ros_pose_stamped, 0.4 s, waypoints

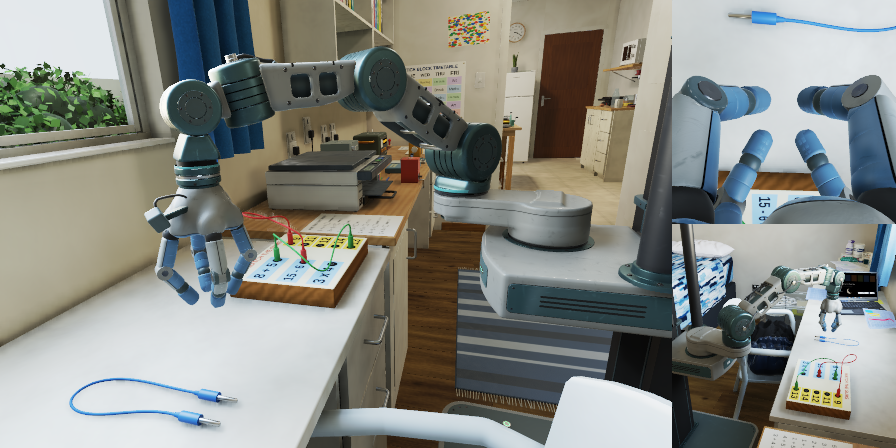R 564 368 883, 3 3 -100, 78 -62 0, 38, tips 0 -29 158, 29 0 157, 0 28 158, -29 0 158. Base. Camera 198 800 1140, 33 -90 -30, -94 -33 -5
pose: {position: {x: 0.5638, y: 0.3679, z: 0.8834}, orientation: {x: -0.901, y: -0.433, z: -0.019, w: 0.008}}
gripper: {position: 0.0380}
thumb: {thumb_x: 0.0000, thumb_y: -0.0286, thumb_z: 0.1576}
index: {index_x: 0.0288, index_y: 0.0000, index_z: 0.1571}
middle: {middle_x: 0.0000, middle_y: 0.0284, middle_z: 0.1575}
ring: {ring_x: -0.0286, ring_y: 0.0000, ring_z: 0.1576}
base: {forward: 0.0000, left: 0.0000, turn_left: 0.000}

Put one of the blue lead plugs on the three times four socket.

pose: {position: {x: 0.5591, y: 0.4139, z: 0.8254}, orientation: {x: -0.918, y: -0.396, z: 0.001, w: 0.002}}
gripper: {position: 0.0382}
thumb: {thumb_x: 0.0000, thumb_y: -0.0288, thumb_z: 0.1568}
index: {index_x: 0.0289, index_y: 0.0000, index_z: 0.1570}
middle: {middle_x: 0.0000, middle_y: 0.0283, middle_z: 0.1576}
ring: {ring_x: -0.0287, ring_y: 0.0000, ring_z: 0.1569}
